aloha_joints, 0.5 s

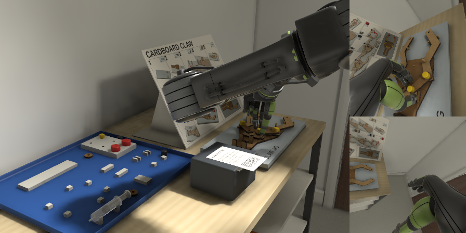R joints 115 46 -76 128 -93 100 -100, 380 -139 362, 0 0 -100, 100 0 0, 96, tips 15 -12 123, 21 106 124, 4 106 125, -13 107 122, -28 104 102. L joints 52 46 -71 121 28 -76 58, 456 136 54, 4 5 -100, -97 24 -3, 25, tips 15 -27 124, 24 -66 125, 6 -66 125, -10 -40 62, -22 -40 56. Torso joints 417. Base. Camera -465 675 450, 90 -28 -33, -29 -96 0
[0.900, 0.796, -1.240, 2.104, 0.495, -1.318, 1.005, 0.26, 0.015, -0.027, 0.124, 0.024, -0.066, 0.125, 0.006, -0.066, 0.125, -0.010, -0.040, 0.062, -0.022, -0.040, 0.056, 2.014, 0.810, -1.321, 2.234, -1.619, 1.737, -1.739, 1.00, 0.015, -0.012, 0.123, 0.021, 0.106, 0.124, 0.004, 0.106, 0.125, -0.013, 0.107, 0.122, -0.028, 0.104, 0.102, 0.417, 0.000, 0.000, 0.000]

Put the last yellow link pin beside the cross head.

[0.929, 0.839, -1.205, 2.149, 0.558, -1.342, 0.983, 0.26, 0.015, -0.027, 0.124, 0.024, -0.066, 0.125, 0.006, -0.067, 0.125, -0.010, -0.040, 0.066, -0.021, -0.039, 0.059, 2.015, 0.809, -1.321, 2.235, -1.619, 1.737, -1.738, 1.00, 0.015, -0.012, 0.123, 0.021, 0.106, 0.124, 0.004, 0.106, 0.125, -0.013, 0.107, 0.122, -0.028, 0.104, 0.102, 0.417, 0.000, 0.000, 0.000]
